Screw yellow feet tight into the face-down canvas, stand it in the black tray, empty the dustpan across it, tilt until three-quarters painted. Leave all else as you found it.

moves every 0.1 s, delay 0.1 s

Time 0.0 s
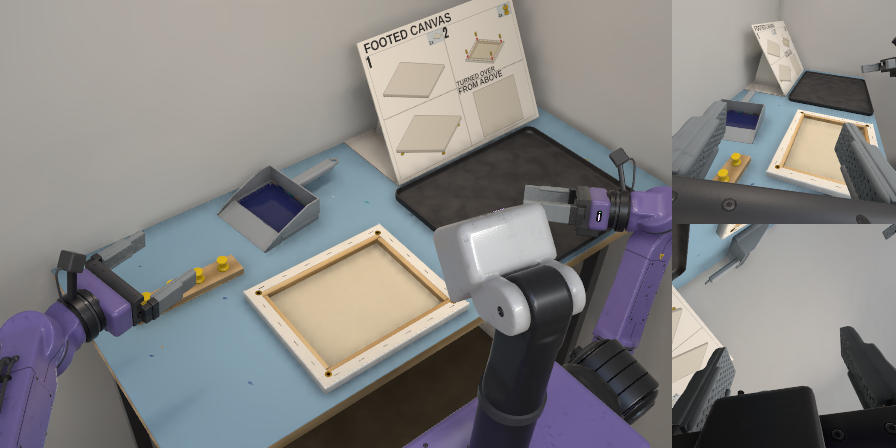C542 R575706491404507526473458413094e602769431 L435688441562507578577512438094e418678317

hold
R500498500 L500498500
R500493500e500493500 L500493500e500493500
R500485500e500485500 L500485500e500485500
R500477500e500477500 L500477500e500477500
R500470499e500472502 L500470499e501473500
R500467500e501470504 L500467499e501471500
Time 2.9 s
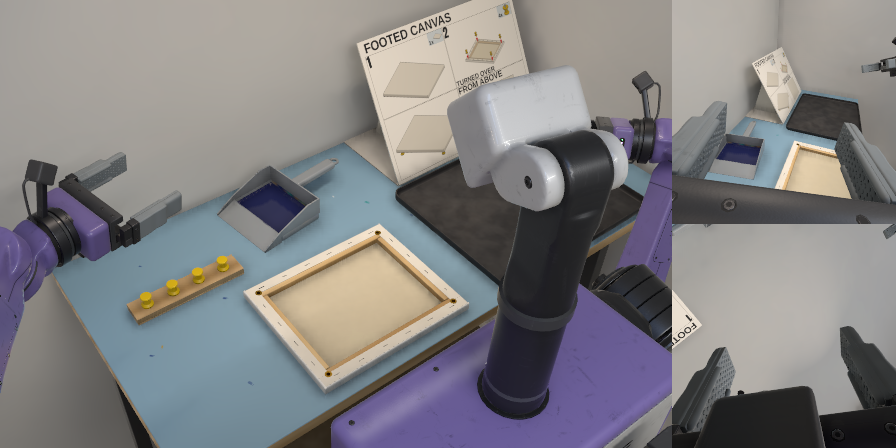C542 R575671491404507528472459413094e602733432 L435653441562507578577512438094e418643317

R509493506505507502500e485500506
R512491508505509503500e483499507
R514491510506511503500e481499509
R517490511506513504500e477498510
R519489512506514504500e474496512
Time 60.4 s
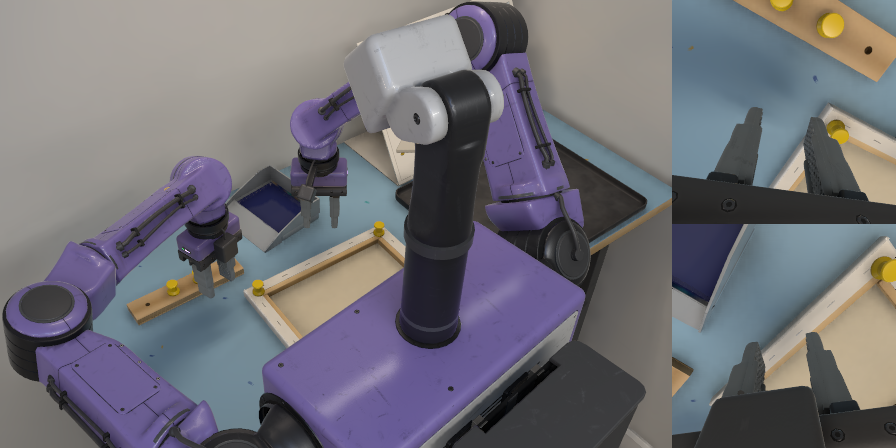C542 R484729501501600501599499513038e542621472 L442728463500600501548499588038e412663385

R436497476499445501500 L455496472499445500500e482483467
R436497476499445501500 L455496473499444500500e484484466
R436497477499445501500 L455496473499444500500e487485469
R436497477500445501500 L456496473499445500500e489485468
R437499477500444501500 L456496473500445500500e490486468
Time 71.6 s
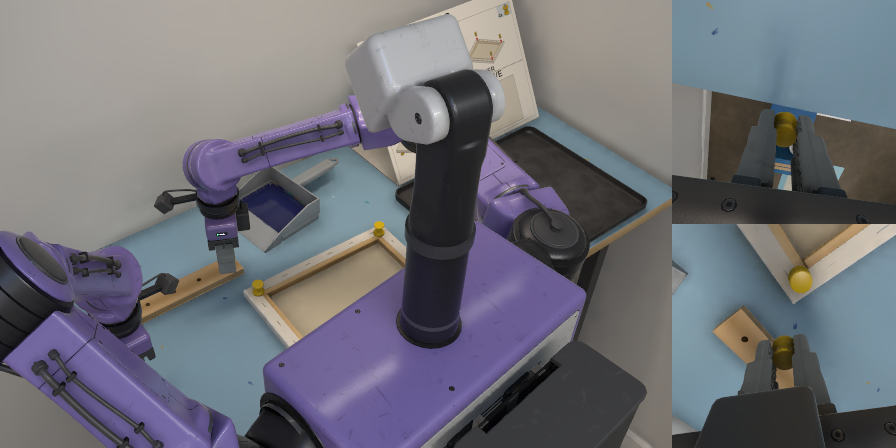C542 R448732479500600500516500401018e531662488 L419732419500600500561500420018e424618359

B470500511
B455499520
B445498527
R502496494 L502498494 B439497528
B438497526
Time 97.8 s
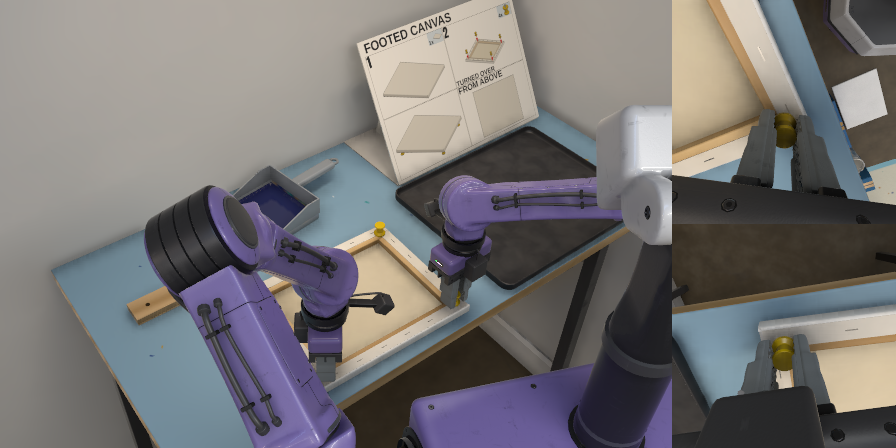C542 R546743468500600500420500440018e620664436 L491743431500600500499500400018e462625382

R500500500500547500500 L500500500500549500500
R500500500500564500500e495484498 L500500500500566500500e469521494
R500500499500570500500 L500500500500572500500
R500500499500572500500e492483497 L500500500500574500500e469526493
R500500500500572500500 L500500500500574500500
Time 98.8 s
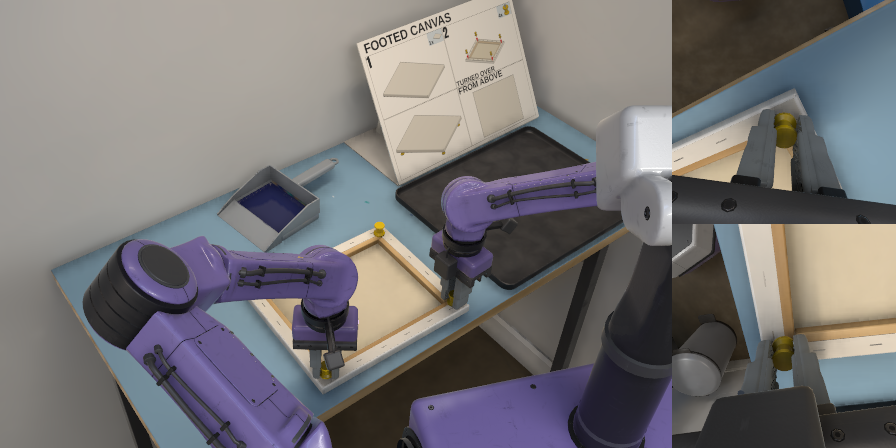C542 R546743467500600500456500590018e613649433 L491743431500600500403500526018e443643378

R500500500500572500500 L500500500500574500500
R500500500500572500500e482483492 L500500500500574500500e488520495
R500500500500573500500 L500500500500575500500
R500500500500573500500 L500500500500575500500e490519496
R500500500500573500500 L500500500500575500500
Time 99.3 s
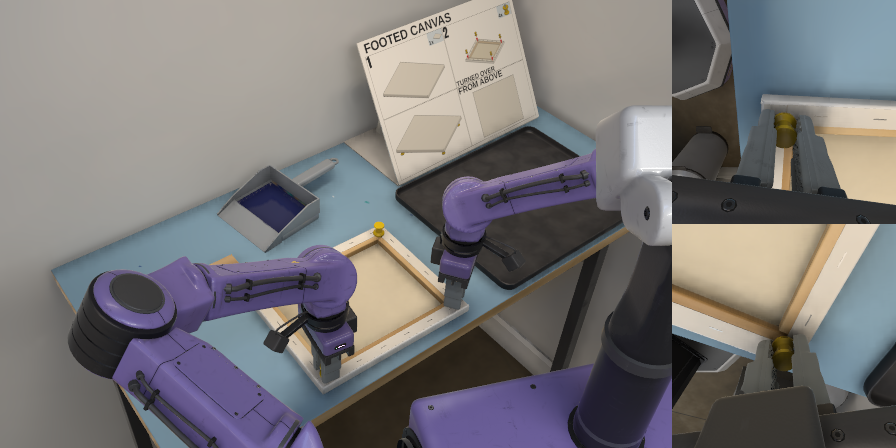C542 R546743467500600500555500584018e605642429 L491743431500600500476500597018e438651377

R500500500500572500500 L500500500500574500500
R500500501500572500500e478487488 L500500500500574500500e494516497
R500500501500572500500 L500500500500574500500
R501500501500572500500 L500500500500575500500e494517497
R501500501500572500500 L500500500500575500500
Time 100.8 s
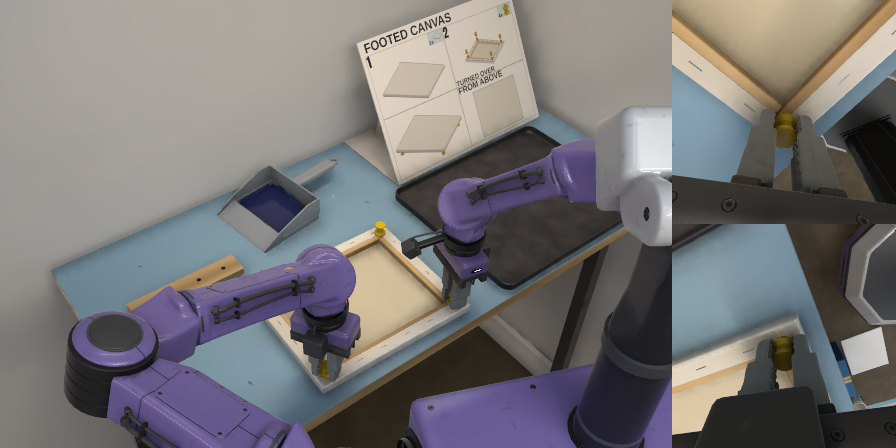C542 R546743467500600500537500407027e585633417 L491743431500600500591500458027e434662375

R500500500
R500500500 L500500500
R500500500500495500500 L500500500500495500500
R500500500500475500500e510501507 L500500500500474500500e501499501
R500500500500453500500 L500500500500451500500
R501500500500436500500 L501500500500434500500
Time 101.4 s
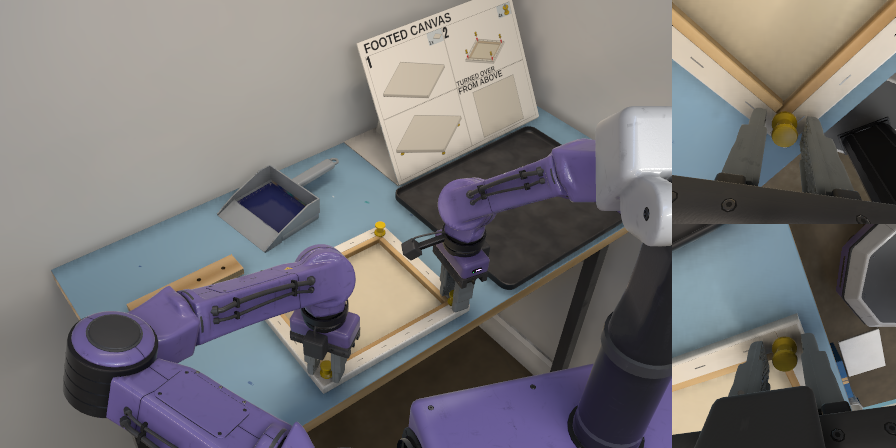C542 R546743467500600499549500413031e588634419 L491743430500600500596500472031e434662374

R500500500500429500500e524507516 L501500500500427500500e504488503
R500500500500428500500 L501500500499426500500
R500500500501428500500 L500500500499425500500e504487502
R500500500500428500500 L500500500500426500500
R500500500500428500500 L500500500500425501500e505487503
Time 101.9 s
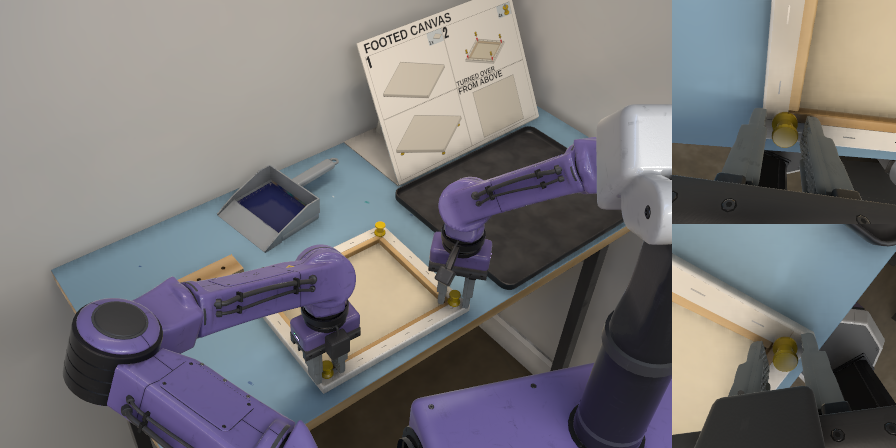C542 R546743467500600500600500495031e597637425 L491743431501600500574500568031e436656375

R500500500500428500500e525515515 L500499500500426501500
R500500500500428500500 L500499500499425500500
R501500500500428500500 L500500500500425500500
R500500500500428500500 L500500500500425500500e509483504
R500500500500428500500 L500500500500426500500
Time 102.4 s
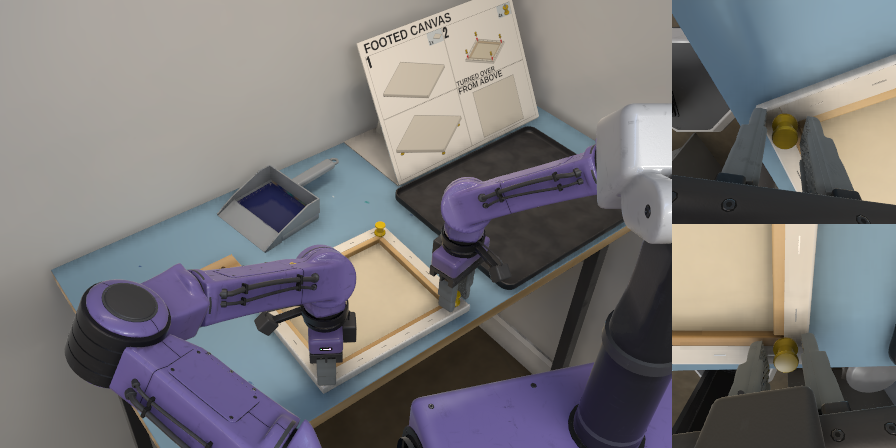C542 R546743467500600500555500584031e607643430 L491743431500600500476500597031e439649377

R500500500500428500500e520521510 L500500500500426500500e510483503
R500500501500428500500 L500499500500426500500
R500500500500428500500 L500499500500425500500e514480504
R500500500500428500500 L500499500500425500500
R500500500500428500500e514520506 L500500500500425500500e517479505
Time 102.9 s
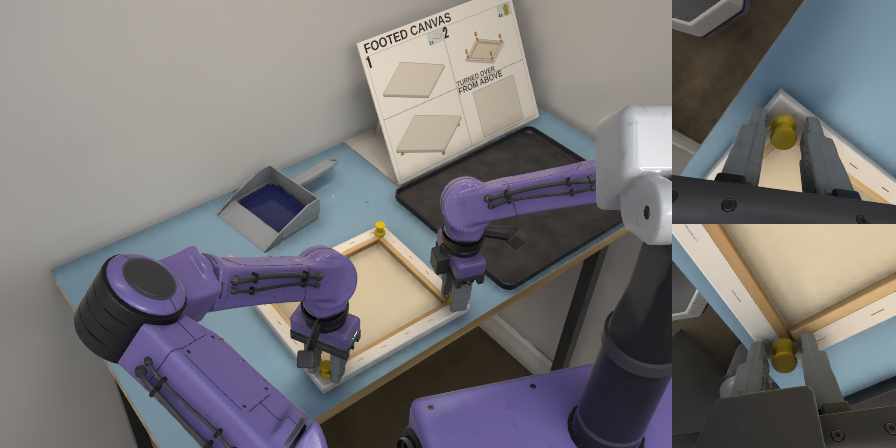C542 R546743467500600500456500590031e614652434 L491743431500600501403500526031e444641378

R500500500500428500500 L500500500500426500500
R501500500500429500500 L500500500500426500500e521478506
R500500500500428500500 L500500500500426500500
R500500500500428500500e511521504 L500500499500425500500e525477505
R500500500500428501500 L500499499500425500500
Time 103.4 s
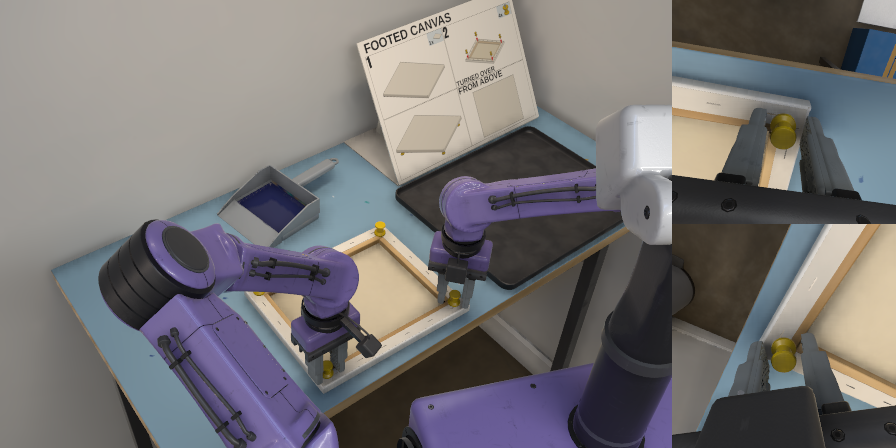C542 R546743467500600500400500508031e618659435 L491743431499600500431500428031e454632381

R500500500500434501500 L500499500500431500500
R500500500500453500500 L500499500500452500500e521486503
L500500500500475500500
L499500500
hold
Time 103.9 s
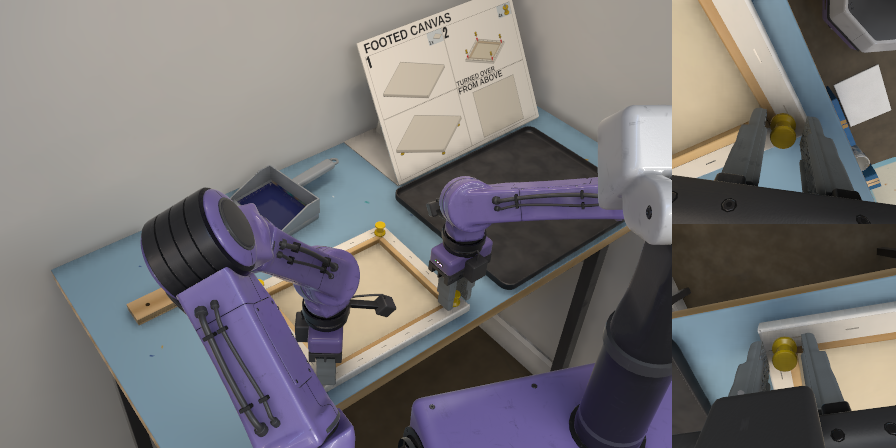C542 R546743468500600500420500441031e620664436 L491743431499600500499500400031e461626382

L499500500500500500500
R501500500500500500469 L501500500500500500469
hold
hold
hold
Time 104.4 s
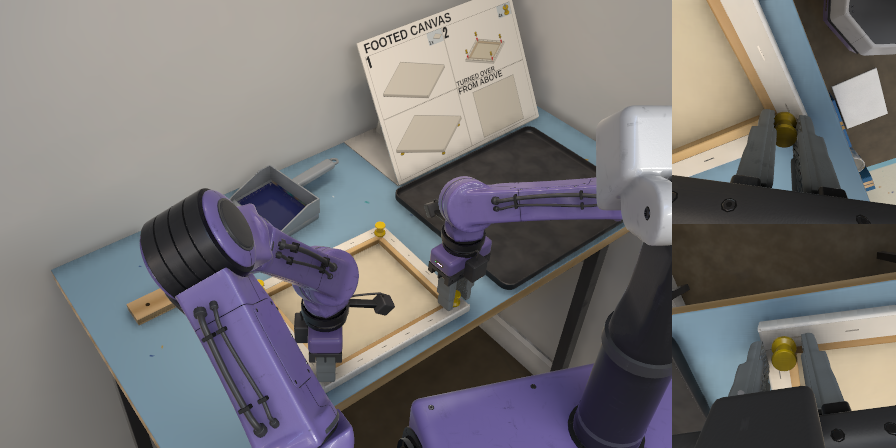C542 R546743468500600500420500440031e620664436 L491743431500600500499500400018e461626382

hold
hold
hold
R500500499500515500500 L500500500500515500500
R500500499500537500500e498493499 L500500500500538500500e482511497
R500500499500557500500 L500500500500559500500
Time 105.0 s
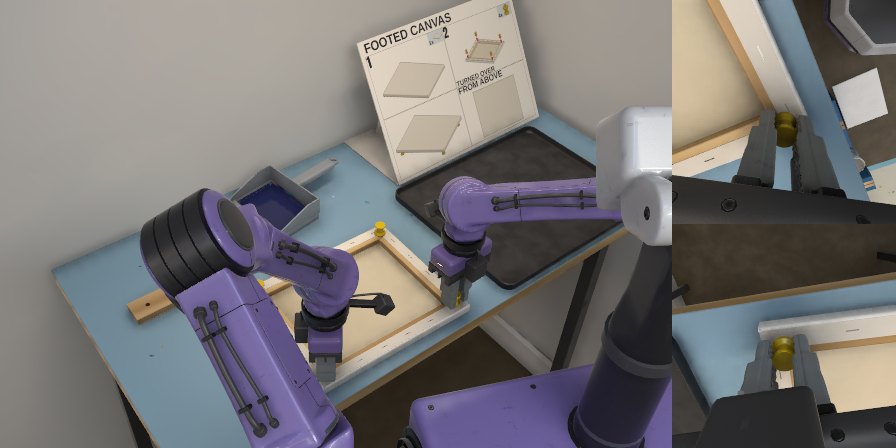C542 R546743468500600500416500446018e620663436 L491743431499600500492500400018e460627382

R499500500500568500500 L500500500500570499500e469523494
R499500500500571500500 L500500500500574499500e469525493
R499500500500572500500 L500500500500574499500
R499500500500572500500e491482496 L500500500500574500500e474526493
R500500500500572500500 L500500500500574500500
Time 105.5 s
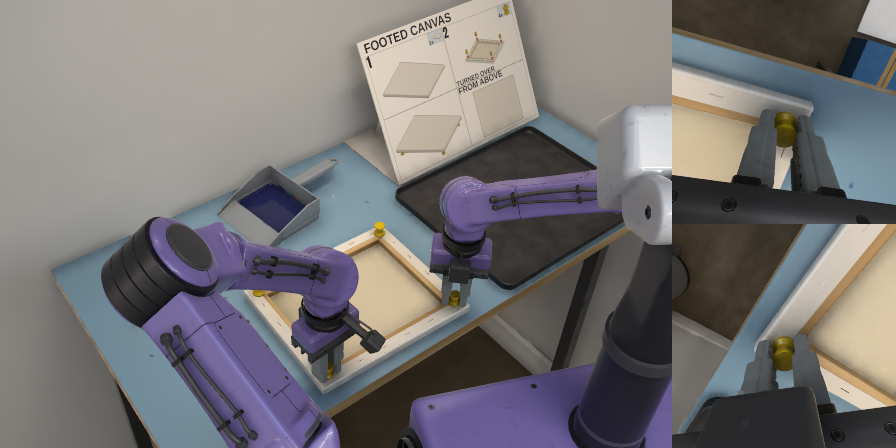C542 R546743467500600500408500538018e616655435 L491743431500600500412500453018e448637380

R500500500500572500500 L500500500500575500500
R500500500500572500500e487481494 L500500500500575499500e483523494
R500500500500572500500 L500500500500575500500
R500500500500572500500 L500500500500574500500e485523495
R500500500500572500500 L500500500500574500500
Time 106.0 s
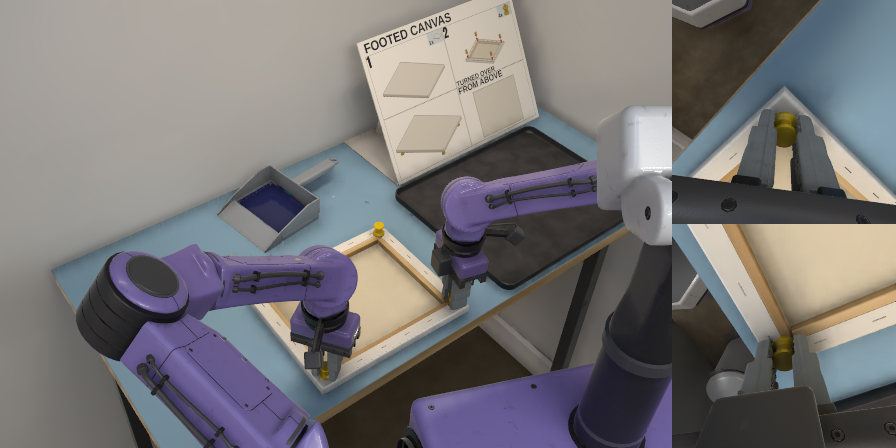C542 R546743467500600500486500599018e611648432 L491743431500600500416500555018e441646378

R500500501500572500500e482482491 L500500500500574499500
R500500501500572499500 L500500500500575500500
R501500501500572500500e481485490 L500500500500575500500e491518496
R501500501500572500500 L500500500500575500500
R501500500500572500500 L500500500500574500500e493517497
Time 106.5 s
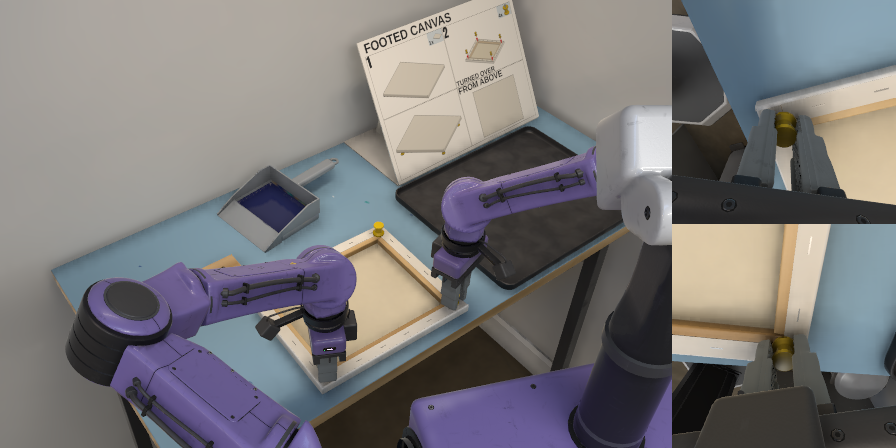C542 R546743467500600500578500563018e603640428 L491743431500600500508500600018e437654376

R501500500500572499500 L500500500500574500500
R501500500500572499500e477488486 L500500500500574500500e494516497
R501500500500572499500 L500500500500575500500
R501500500500572500500 L500500500500575500500
R501500500500572500500 L500500500500575500500e496514498
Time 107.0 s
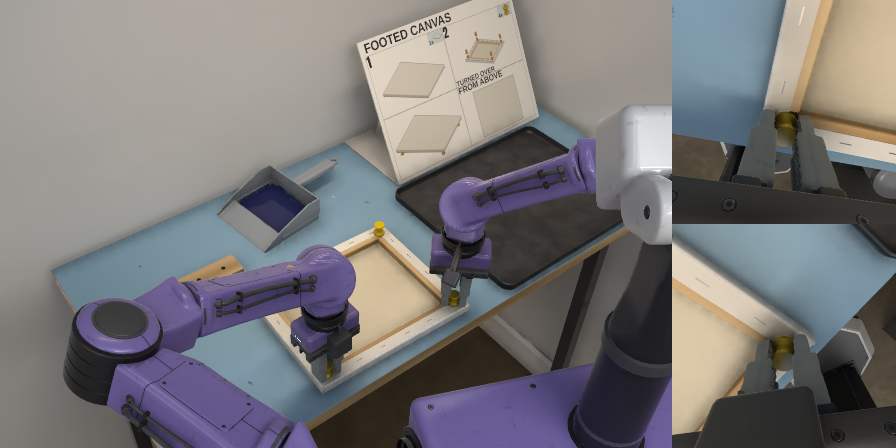C542 R546743467500600500594500465018e593635422 L491743431500600500591500541018e435659375

R501500500500572499500 L500500500500574500500
R500500500500558499500 L500500499500560500500
R500500501500535499500 L500500500500538500500
R499500500500515500500
hold
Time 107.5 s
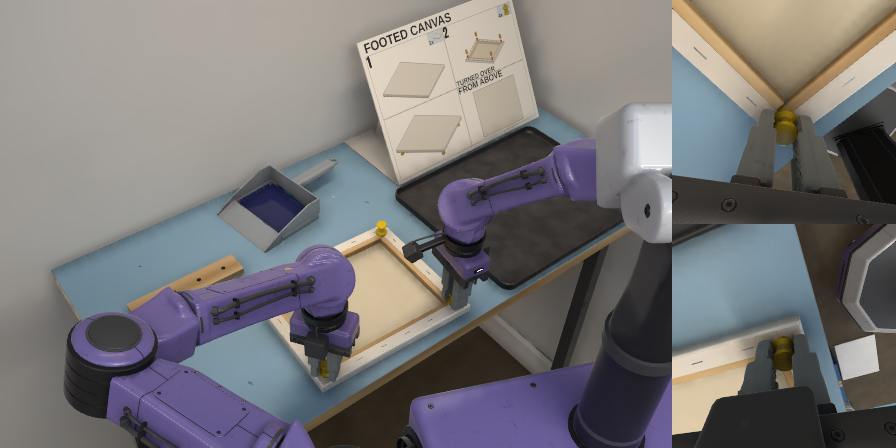C542 R546743467500600500539500408018e585633418 L490743431500600500592500461019e434663375

L502500500
hold
R500500500500500500513
hold
hold
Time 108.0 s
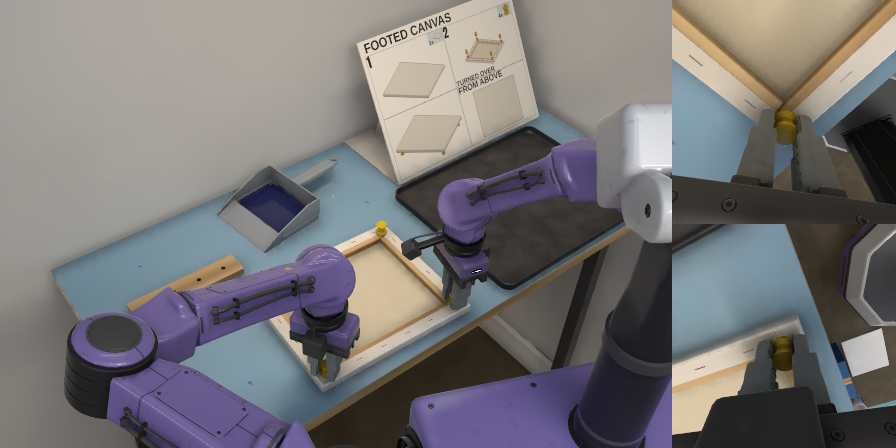C542 R546743467500600500537500407031e585633417 L491743431500600500591500459018e434663375

R500500500
R500500500500494500500
R500500500500473500500e512503508
R500500500500450500500
R501500500500432500500
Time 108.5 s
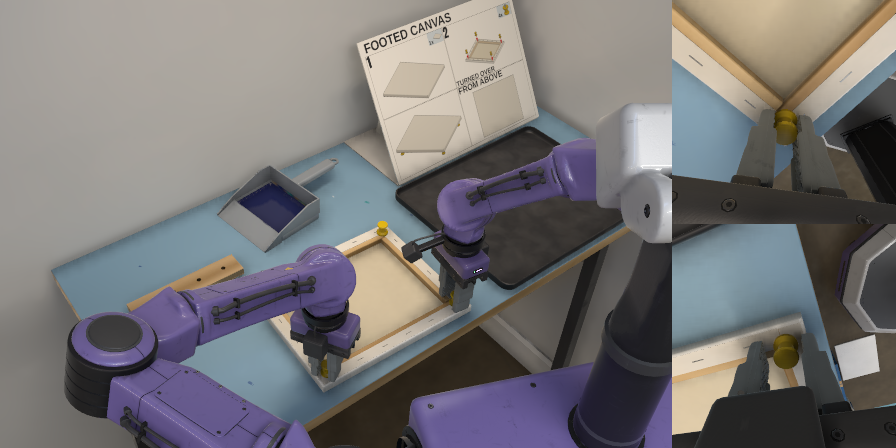C542 R546743467500600500558500419031e588634419 L491743431500600500591500459018e434663375

R501500500500426500500
R500499500500424500500e527510517
R500500499500424500500
R500500500500424500500
R501500500500430500500
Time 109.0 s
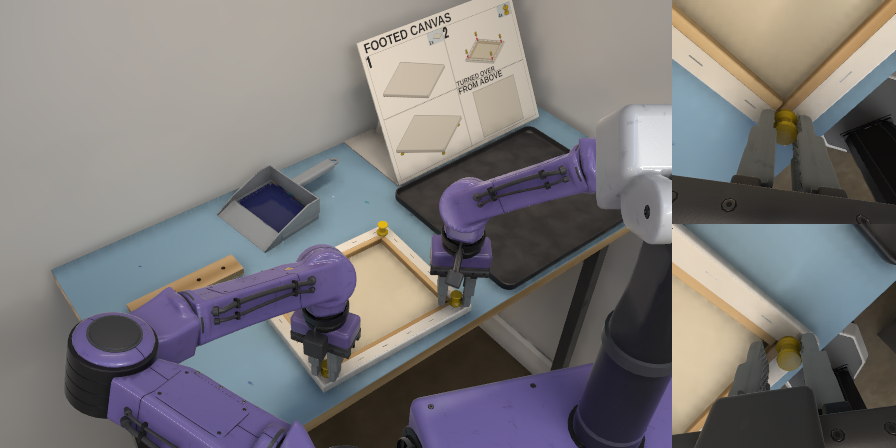C542 R546743467500600500599500513031e599637426 L491743431500600500591500459018e434663375

R500500501500451500500
R500500500500474500500
R500500500
hold
hold
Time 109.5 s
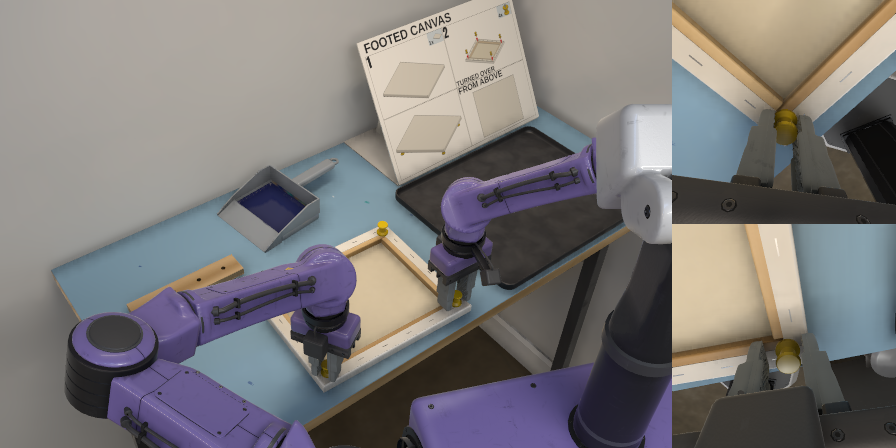C542 R546743467500600500584500554031e602640428 L491743431500600500591500459018e434663375

R500500500500501500469
hold
hold
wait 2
R498500499500515500500
R498500499500539500500e490494494
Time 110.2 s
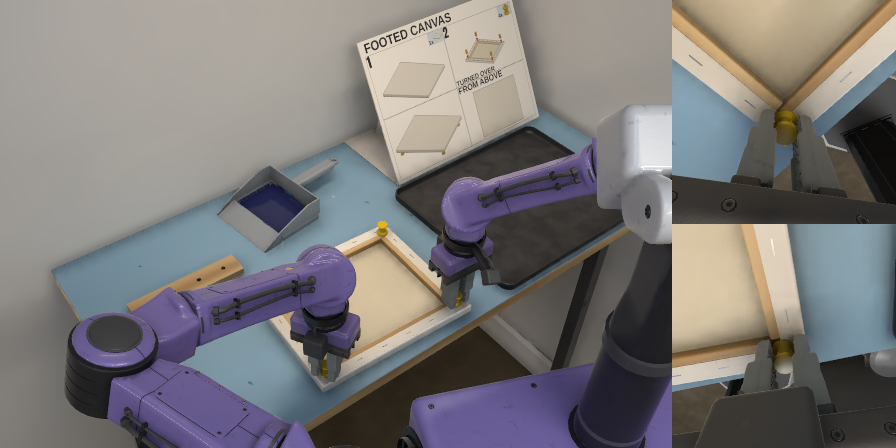C542 R547743468500600500585499553018e602640428 L491743431500600499591500459018e434663375

R498500499500561500500
R498500498500573501500
R498500498500577501500
R497500497500578501500
R496500498500579501500e474492484
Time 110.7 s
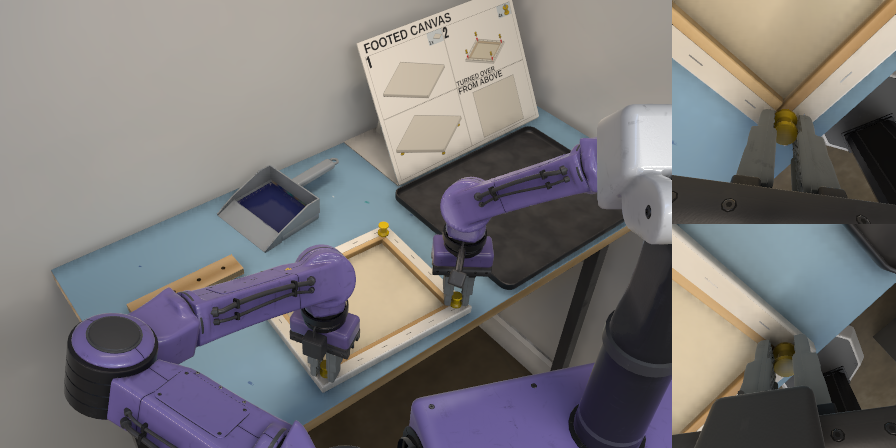C542 R547743468501600500596499472019e593635422 L490743430499600499591500458018e434663374

R496500500500579501500
R498500501500564501500
R499500502500540500500
hold
hold
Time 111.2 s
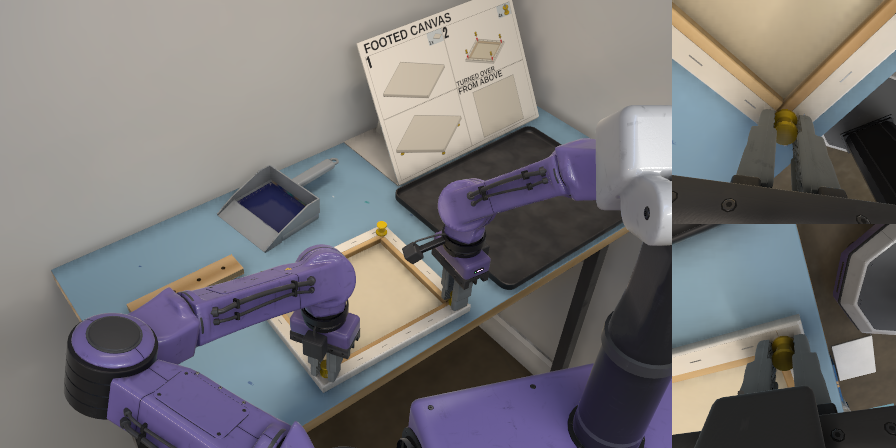C542 R546743467500600499541499409018e586634418 L491743430500600500591500459018e434663375

hold
R500500500501501500536 L501500500500501500532
hold
R500500500500501500500
hold
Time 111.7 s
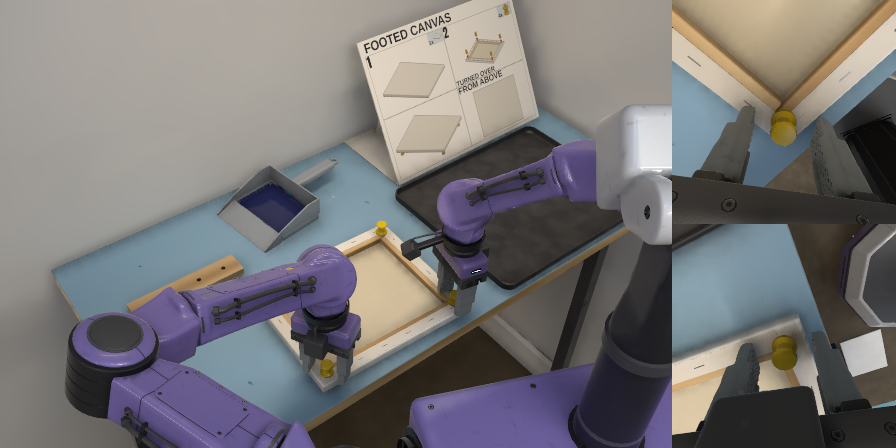C542 R546743467500600500538500408054e586633418 L491743431500600499591500458050e434663375

hold
hold
hold
L500496500500494500500
L500490500500484500500
L500481500500470500500
